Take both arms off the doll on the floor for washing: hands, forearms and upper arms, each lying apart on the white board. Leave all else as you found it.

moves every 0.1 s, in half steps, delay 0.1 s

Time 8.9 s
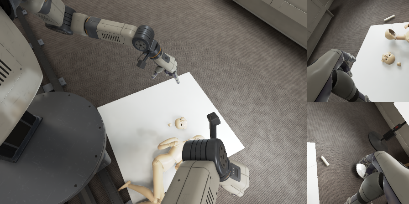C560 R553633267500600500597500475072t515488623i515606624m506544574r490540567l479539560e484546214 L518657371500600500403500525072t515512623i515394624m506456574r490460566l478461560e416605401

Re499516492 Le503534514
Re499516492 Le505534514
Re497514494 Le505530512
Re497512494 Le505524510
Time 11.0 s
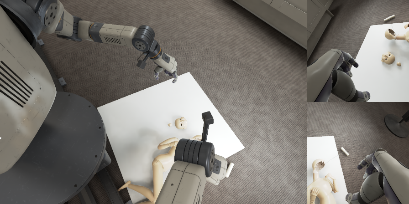C560 R540643280484595527593524472040t515508625i515583625m506544574r490540567l479539560e482561209 L518658371500600500403500525040t515492625i515417625m506456574r490460566l478461560e418618405

R428530573547516532500t500510500i500495500 Lt500490500i500512500
R432522570545518532500t500508500i500495500 Lt500491500i500507500
R434516568545520534500t500501499i500495499r500500499 Lt500491500i500505500
R438506566543520534500t501511498i501482497m500500498r500500497l500501498 Lt500498499i500505499
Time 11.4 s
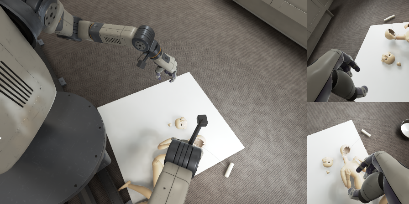C560 R525648296469576558581553474025t515519625i516575626m506544574r490540566l479539560e480572206 L518658371500600500403500525023t515480625i516429626m506457574r490460566l478461560e418618405

R441500562541522534500t500504499i500496499m501500500r500500499l500501500 L502500496t501488497i502517496m500500498r500500498l501499498
R447494557541522534500t501517497i501487497m500500498r500501498l500500499 L504496474t500496499i500505499m500500499r500500499l501500500
R451490555541524536500t499496501i499508502m500500501r500500501l500499501 L509492447502502502500t501485497i501511497m500500498r500500498l500500498
R456486550539524537500 L513486426511508509500t499503501i498491502m500500501r500500501l500500501
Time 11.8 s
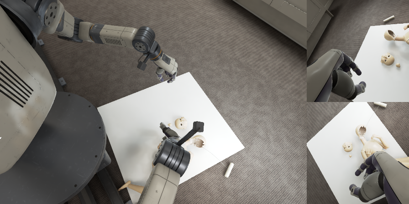C560 R513647309465546581561577482007t516530623i516562623m506543573r490540564l479539558e476583205 L518657367500600500403500525009t516471623i516439624m506457573r490460565l479461559e419619405

R460482546537524537500l500500501 L515482418520514516500
R464478541537524537500 L516478416526518518500t499508502m500500502
R469476537537526537500t500499500 L516478416526518520500
R475474532536526539500 L516478416526518520500
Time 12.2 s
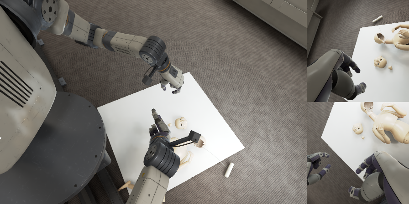C560 R506642319473514595536593496021t515521624i515572626m506543574r490540566l479539560e470594204 L521653351490598514407486533015t515474624i515432625m506457574r490460566l479461560e436623401

R480474528534526541500e472540497 L514478414526518520500
R486474523534526539500e472538497 L514478416526518520500
R488474517532528539500e468540497 L514478416524518520500
R491474513532528541500e464542497 L516478414524518520500
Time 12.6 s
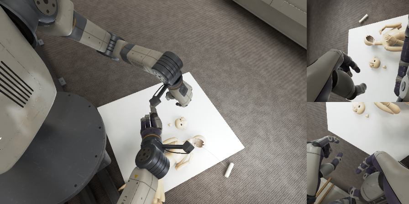C560 R503635325491485599510598515021t515521624i515572626m506543574r490540566l479539560e464602203 L524649335480592534415466540016t515475624i515432625m506457574r490460566l479461560e460625388

R497476508530526541500e464540497 L514478414526518520500
R500482504530526541500e464538499 L514480412526520520500e604458428
R502484500530528543500 L514482412524520520500e620418453
R504488496528528544500 L515484418524518520500e620398455
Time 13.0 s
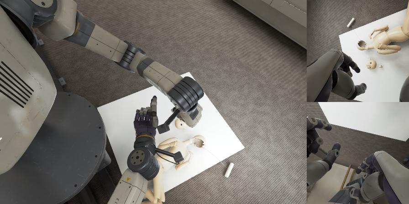C560 R503630326518466592486592536021t515521624i515572626m506543574r490540566l479539560e457610202 L527644318474580553426448543016t515475624i515432625m506457574r490460566l479461560e480622370

R507490491526526544500 L513486419524516520500e600404435
R509494489526526544500 L512488417522514518500e572424413
R509496485526526546500 L510494417517514514500e550442405
R507502483526526546500 L506510435511508509500e528462431
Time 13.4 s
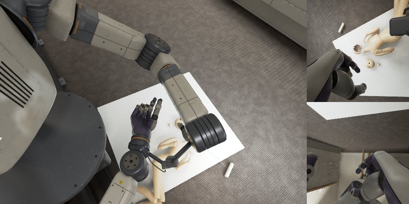C560 R506628324546460579468576557021t515521624i515572626m506543574r490540566l479539560e450616202 L529641302471566569439431540016t515475624i515432625m506457574r490460566l479461560e501603357

R508508479524526546500 L500522460e513478463
R508514477522526546500 L499520484e503492490
R508516475522526546500
R506522473522526546500
